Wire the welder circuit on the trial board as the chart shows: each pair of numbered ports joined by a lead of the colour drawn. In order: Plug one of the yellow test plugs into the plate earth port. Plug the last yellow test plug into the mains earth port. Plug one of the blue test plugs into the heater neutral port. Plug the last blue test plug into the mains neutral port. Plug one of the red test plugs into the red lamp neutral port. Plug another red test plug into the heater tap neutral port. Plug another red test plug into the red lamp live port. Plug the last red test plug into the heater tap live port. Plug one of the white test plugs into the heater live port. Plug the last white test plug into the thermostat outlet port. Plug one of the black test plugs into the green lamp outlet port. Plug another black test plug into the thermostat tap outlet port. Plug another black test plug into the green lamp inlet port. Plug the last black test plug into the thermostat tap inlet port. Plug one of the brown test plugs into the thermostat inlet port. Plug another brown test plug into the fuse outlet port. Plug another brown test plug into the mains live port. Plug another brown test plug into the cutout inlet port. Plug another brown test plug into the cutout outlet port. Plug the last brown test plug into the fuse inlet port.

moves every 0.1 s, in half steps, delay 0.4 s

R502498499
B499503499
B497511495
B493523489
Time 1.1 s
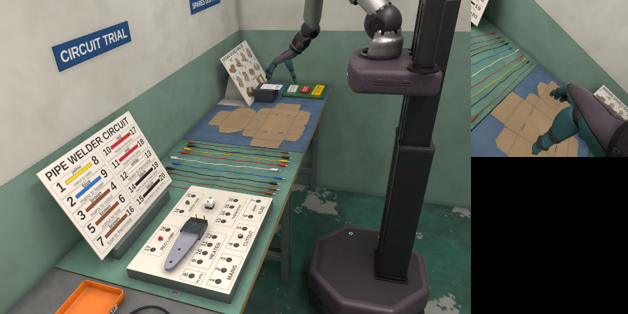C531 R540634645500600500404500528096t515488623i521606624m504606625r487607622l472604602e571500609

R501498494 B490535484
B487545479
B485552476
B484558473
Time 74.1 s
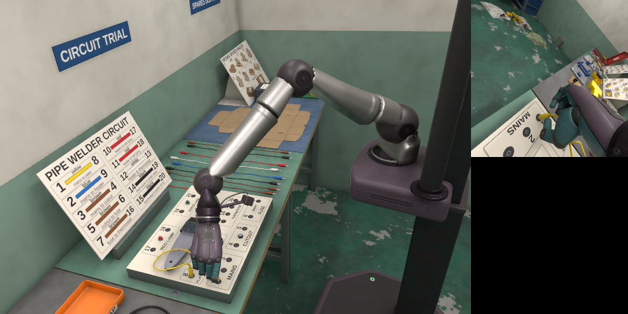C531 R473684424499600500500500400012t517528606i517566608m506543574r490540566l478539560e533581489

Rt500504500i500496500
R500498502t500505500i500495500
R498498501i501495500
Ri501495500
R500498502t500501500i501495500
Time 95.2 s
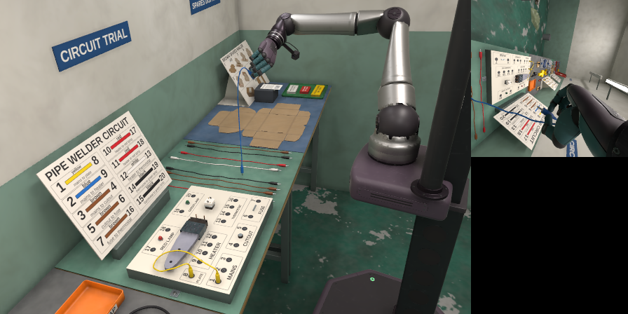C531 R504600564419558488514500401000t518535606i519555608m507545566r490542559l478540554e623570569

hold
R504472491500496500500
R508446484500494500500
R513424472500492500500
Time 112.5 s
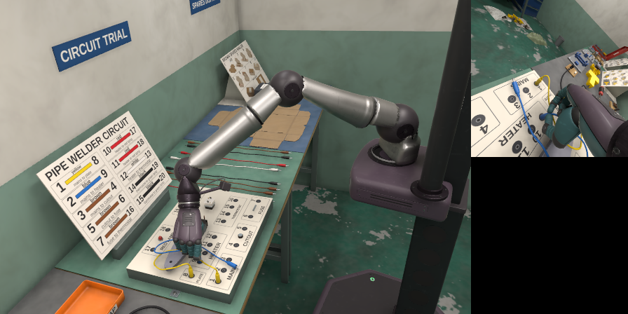C531 R460686443500600499500499400000t518536606i519553608m506544564r490541557l478541551e528589495

hold
R503506503t501511494i502490493m500500501r500500501l500499501
R503502503t500504499i500499497m500501503r500500503l500500503
R503500503t500496501i499509499m500498508r500499505l501497506
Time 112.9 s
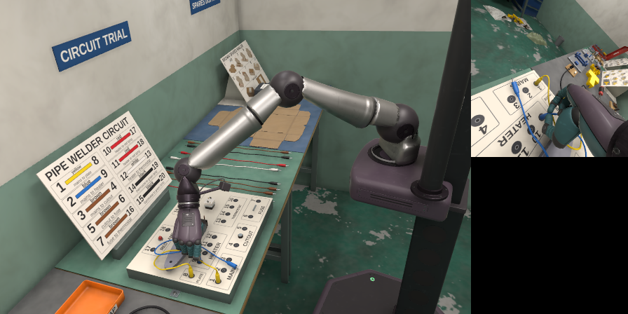C531 R460686442500600499500499400000t518536606i519553608m506545562r490543556l478542550e528589495

Rt499492501i498512500m500499507r500498505l501498508
Rt499490501i498512501r500499504l501498506
R504496499t499495500i499505501m500500504
R504488499t500499500m499500508r500500502
R502476499m499500508r500500502
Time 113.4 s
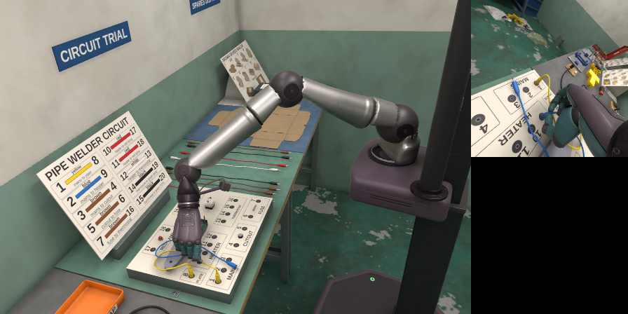C531 R460687443500600500500500400004t518533606i518561607m507544569r490542561l478539556e528589495

R502456500
R502440500m500501503r500500502
R502430500m501500500r500499501
R502430499m500500498e517466490
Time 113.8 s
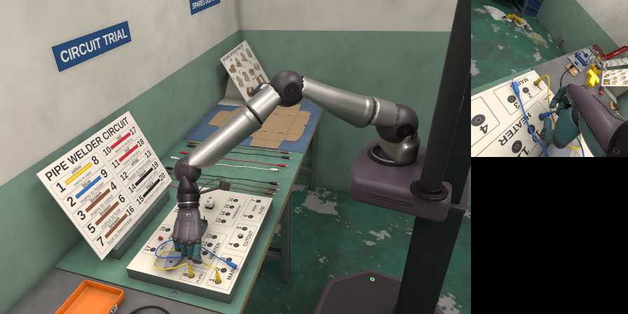C531 R460685443500600500500500400012t517528606i517566608m506543576r490541564l479539560e529588495

R500438498r500499501
R502450499m500500498
R502470500m500500498
hold
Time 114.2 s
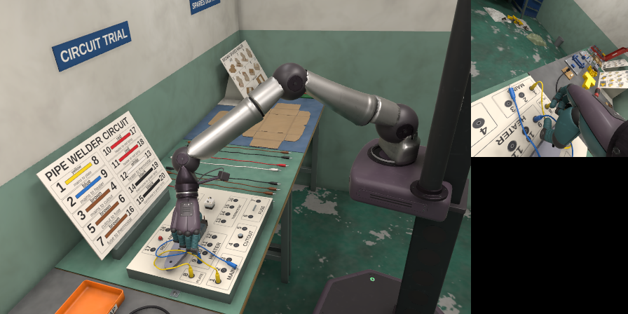C531 R460675443500600499500499400012t518528607i517566608m506543577r490541565l479539560e531583495

hold
hold
R508498500500506498500t500501500i500499500
R515498500499514496500t500503499i500497499m500500499r500500499l500500499
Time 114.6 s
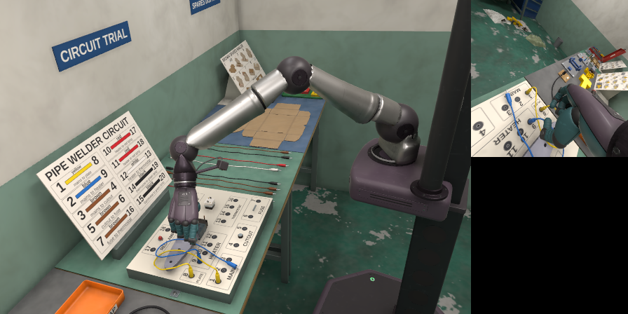C531 R460669442500600499500499400011t518528606i517566608m506543575r490540566l479539560e533579494

R523498500498526491500t500501500i500499500m501500500r501500500l501500500
R529498499497534489500m500500501r501500500
R533500498495538486500m500500501r500500501
R535500499495540486500r499500500
R535500499495540486500
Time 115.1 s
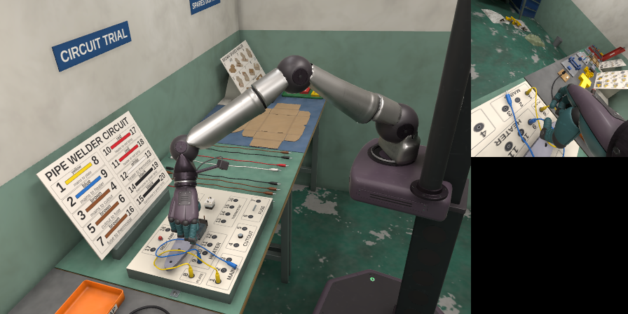C531 R461669442502600499495499400009t518530606i518564608m506543574r490540566l479539559e534577494

R535500499495542486500
R537502499495542486500
R537506499495540486500
R540514498495540486500
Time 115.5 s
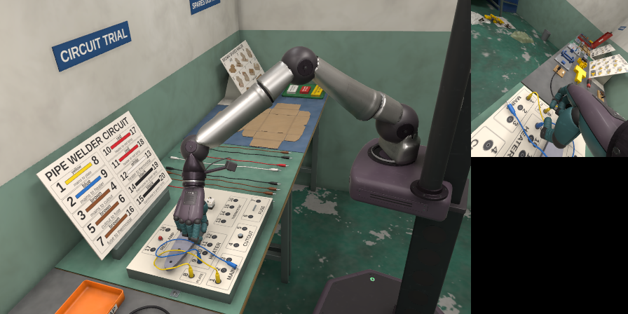C531 R466669441509600496474498404010t517529606i518565608m506543575r490540566l479539560e538571495

R540526498495538486500
R538542497495530488500
R533556498498520493500
R525556498
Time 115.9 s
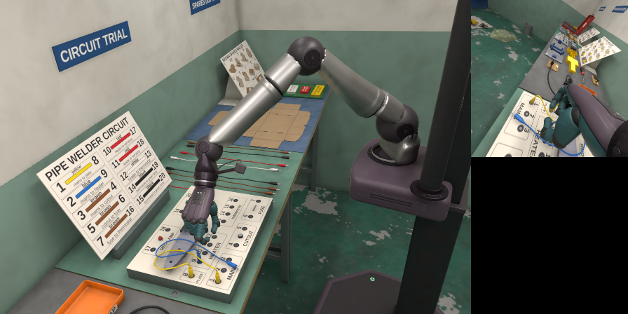C531 R472670441515598490452498413010t517529606i518565608m506543575r490540566l479539560e542566496

R517548498e483522502
R511528499e488516499
Re494508499
R504502501
